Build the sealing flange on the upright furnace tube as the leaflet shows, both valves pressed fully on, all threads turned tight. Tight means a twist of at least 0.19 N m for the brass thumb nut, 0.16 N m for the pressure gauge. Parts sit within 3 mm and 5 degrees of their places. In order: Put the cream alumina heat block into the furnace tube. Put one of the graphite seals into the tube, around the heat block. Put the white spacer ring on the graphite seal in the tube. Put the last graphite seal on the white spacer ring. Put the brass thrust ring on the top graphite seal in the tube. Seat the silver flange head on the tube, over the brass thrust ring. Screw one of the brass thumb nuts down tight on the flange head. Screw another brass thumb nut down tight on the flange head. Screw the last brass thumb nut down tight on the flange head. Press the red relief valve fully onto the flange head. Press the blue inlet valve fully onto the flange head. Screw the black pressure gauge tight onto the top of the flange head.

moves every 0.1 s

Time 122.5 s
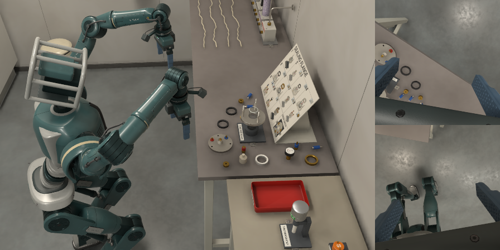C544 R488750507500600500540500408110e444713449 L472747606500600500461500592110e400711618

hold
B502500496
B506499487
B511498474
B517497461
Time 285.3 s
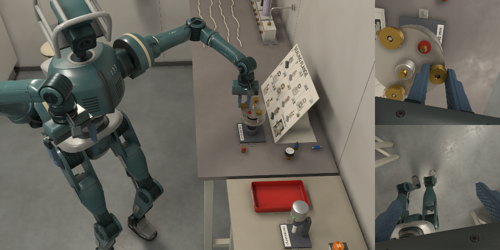C544 R420704436500600500431500427110e349666454 L555795584500600500402500520024e504727637

L500501500500556500500
L500501500500556500500
L500501500500556500500
L500501500500556499500
L500501500500556499500
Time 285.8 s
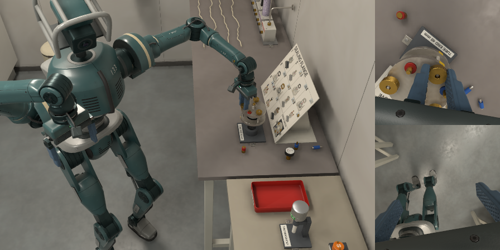C544 R420704436500600500431500427110e349666454 L556795584500600500465500594024e504727637

L500501500500556500500
L500501499501556500500
L500501499501555500500
L500501499500552500500
L500501500500533500500
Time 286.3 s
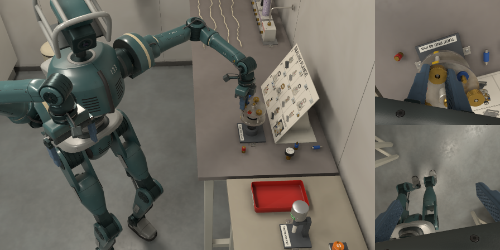C544 R420704436500600500431500427110e349666454 L555795584500600500556500583024e504727637

hold
L500501500500502500500
hold
L500501500500500500510
L500501500500500500509
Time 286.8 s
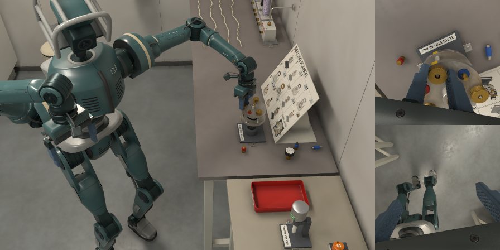C544 R420704436500600500431500427110e349666454 L555796584500600500560500580031e504727637

hold
hold
L500500500500495500500
L500500500500476500500
L500500500500456500500
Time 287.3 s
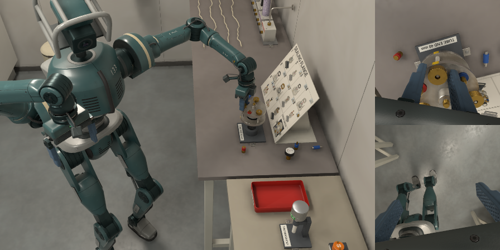C544 R420704436500600500431500427110e349666454 L555796584500600500541500591033e504727637

L500500500500446500500
L500500500500443500500
L500500500500443500500
L500500500500442500500
L500500500499442500500
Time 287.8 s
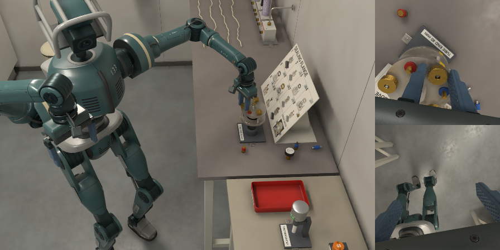C544 R420704436500600500431500427110e349666454 L555796584500600500442500582033e504728637

L500500500499443500500
L500500500500443500500
L500500500500442500500
L500500500500442500500
L499500500500442500500
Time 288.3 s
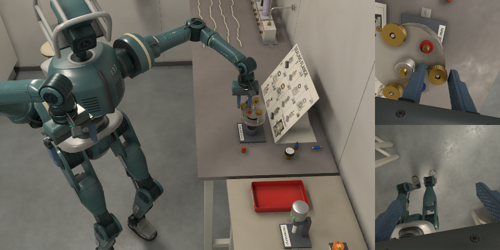C544 R420704436500600500431500427110e349666454 L555796584500600500400500492033e504728637

L499500500500442500500
L500500500500442500500
L500500500500443500500
L500500500500443500500
L500500500500442500500
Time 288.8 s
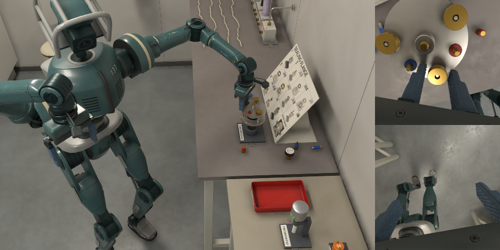C544 R420704436500600500431500427110e349666454 L555796584500600500447500415033e504728637

L500500500499442500500
L500500500499442500500
L500500500500442500500
L500500500500443500500
L500500500500442500500
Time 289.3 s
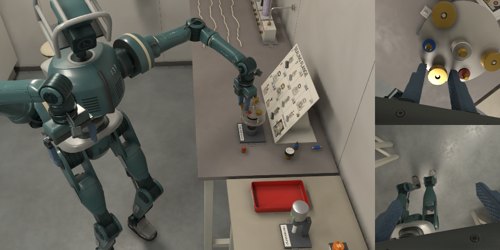C544 R420704436500600500431500427110e349666454 L555796584500600500556500417033e504728637

L500500500500442500500
L500500500500443500500
L500500500500443500500
L500500500500442500500
L500500500500443500500
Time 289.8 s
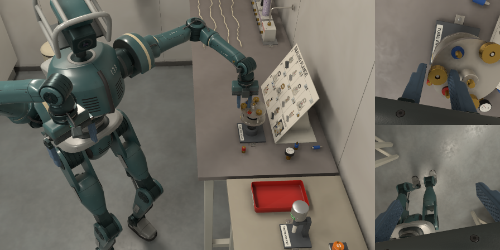C544 R420704436500600500431500427110e349666454 L555796584500600500600500507033e504728637

L500500499500447500467
L500500500499466500500
L500500500499486500500
hold
hold
hold
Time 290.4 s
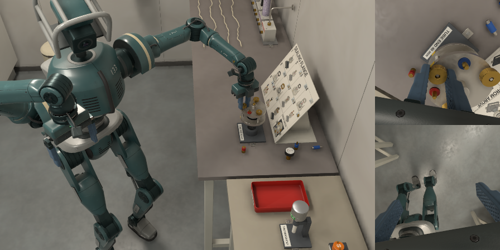C544 R420704436500600500431500427110e349666454 L556796584500600499589500546024e504728637

L499500500501524500500
L499500500501547500500
L499500500500557500500
L500500500501558500500
L500500500501558500500
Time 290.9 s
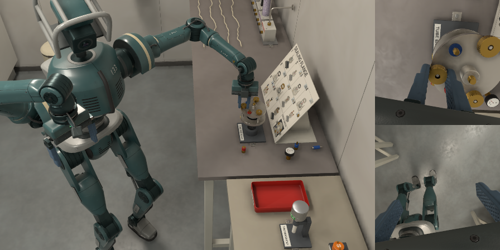C544 R420704436500600500431500427110e349666454 L555796584500600500597500475024e504728637

L500500500500558500500
L500500500500557500500
L500500500501557500500
L500500500501558500500
L500500500500559500500
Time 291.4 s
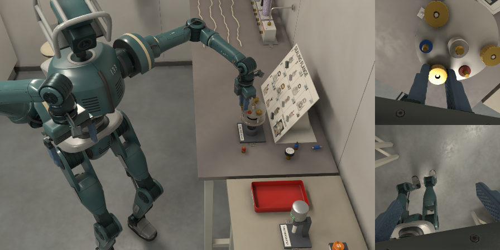C544 R420704436500600500431500427110e349666454 L555796584500600500527500404024e504728637

L500500500500558500500
L500500500501558500500
L501500500500557500500
L501500499500558499500
L500500499500558499500
